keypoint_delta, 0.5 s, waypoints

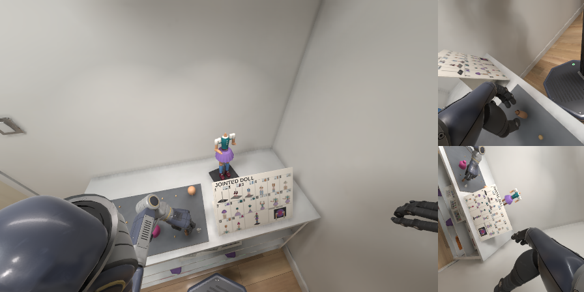R 456 355 91, 26 94 22, -62 0 78, 96, tips 15 -12 123, 21 106 124, 4 106 125, -13 107 122, -28 104 102. L -167 768 246, 0 100 0, -100 0 5, 29, tips 15 -25 125, 24 -69 125, 6 -69 125, -10 -41 66, -21 -39 60. Base. Camera 849, 0 68 74, 100 0 0

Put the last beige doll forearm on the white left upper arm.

R500500501498500497501501499 L500538500500500500500500500t500499500r500500500l499500500 B500500500
